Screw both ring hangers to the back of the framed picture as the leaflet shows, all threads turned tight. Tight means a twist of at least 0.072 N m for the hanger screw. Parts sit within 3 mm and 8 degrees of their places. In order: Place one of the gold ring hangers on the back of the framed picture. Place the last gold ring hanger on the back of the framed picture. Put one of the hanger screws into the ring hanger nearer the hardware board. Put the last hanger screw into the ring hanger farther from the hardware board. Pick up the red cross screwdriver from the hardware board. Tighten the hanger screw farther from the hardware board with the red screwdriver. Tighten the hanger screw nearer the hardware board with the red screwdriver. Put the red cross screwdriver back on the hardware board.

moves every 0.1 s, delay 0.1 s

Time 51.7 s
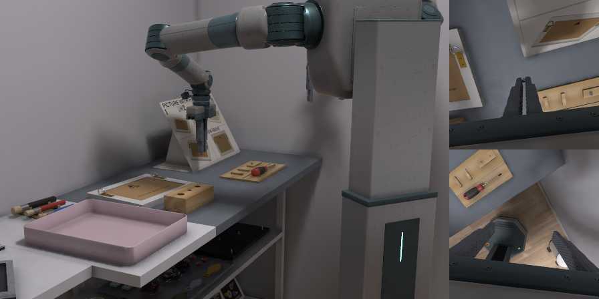C511 R589565814500600500591500541128e653440817 L471613803501600500554500584007e446508730

L437500453
L440504456
L446508459
L457514468
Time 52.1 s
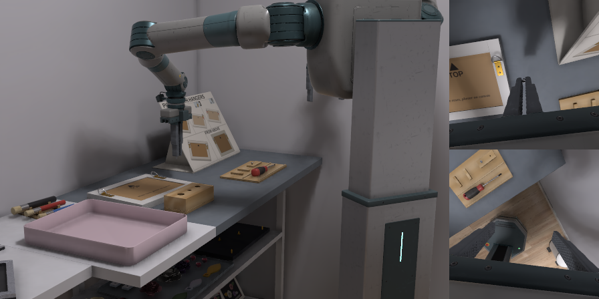C511 R589565814500600500591500541128e652440817 L447614785501600500554500584007e436507709

L469517477
L482517487
L493515493e502506503
L498511497
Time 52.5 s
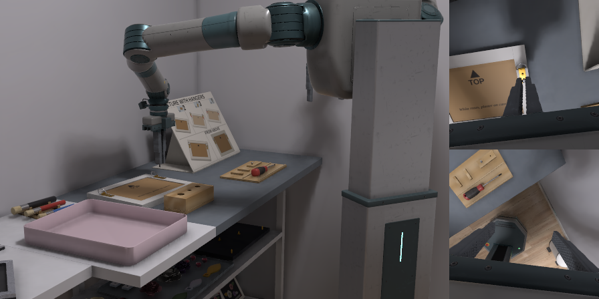C511 R589565814500600500591500541128e652440817 L437619778501600500554500584007e435509704

L501507499
hold
hold
hold
